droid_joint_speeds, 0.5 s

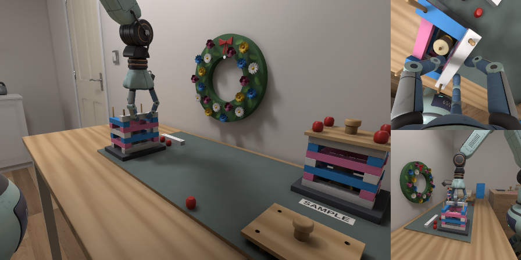R joints -13 16 117 4 37 98, 406 114 146, 3 8 -100, 3 -100 -8, 40, tips 0 -32 147, 22 14 145, -22 15 145. Torso joints 268. Base. Camera 53 -525 283, 67 70 -25, 73 -69 1

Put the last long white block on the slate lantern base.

[0.00, -0.09, -0.05, 0.00, 0.15, -0.11, 0.68, 0.000, 0.000, 0.000, 0.002, -0.001, 0.000, -0.001, -0.001, 0.002, 0.000, 0.000, 0.000, 0.000]
